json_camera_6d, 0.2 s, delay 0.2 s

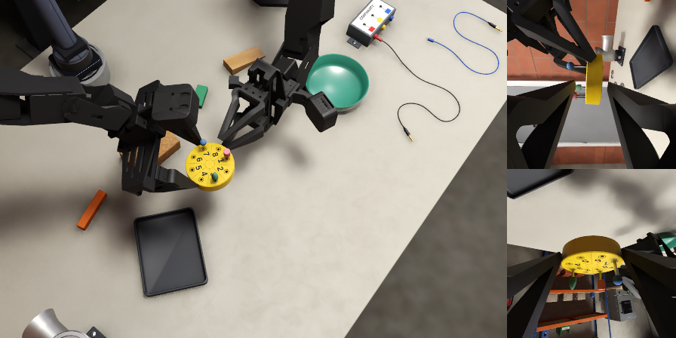R -83 -10 729, 63 35 70, 5 -91 41, 65. L -38 -42 755, -57 74 -35, 0 43 90, 34. Camera 807, 4 -43 -90
{"right": {"position": [-0.083, -0.010, 0.729], "rotation": [-0.778, 0.224, 0.587, 0.050, -0.909, 0.414], "gripper": 0.065}, "left": {"position": [-0.038, -0.042, 0.755], "rotation": [-0.822, -0.514, 0.244, 0.002, 0.426, 0.905], "gripper": 0.034}}

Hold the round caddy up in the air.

{"right": {"position": [-0.083, -0.010, 0.729], "rotation": [-0.778, 0.224, 0.587, 0.050, -0.909, 0.414], "gripper": 0.062}, "left": {"position": [-0.046, -0.025, 0.748], "rotation": [-0.820, -0.515, 0.250, 0.006, 0.429, 0.903], "gripper": 0.034}}
